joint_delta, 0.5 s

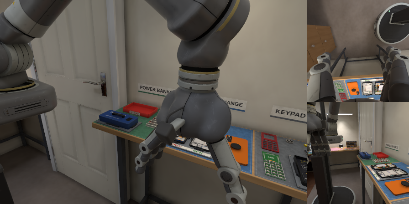R joints 53 44 -43 88 13 71 146, 147 -602 161, 0 0 -100, 0 100 0, 152, tips 0 -92 176, 30 90 178, 0 90 178, -30 90 178. Torso joints 840. Base. Camera -101 -705 406, 75 56 -35, 61 -79 2

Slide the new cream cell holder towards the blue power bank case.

R500500500499499501500500 T446 B500500500
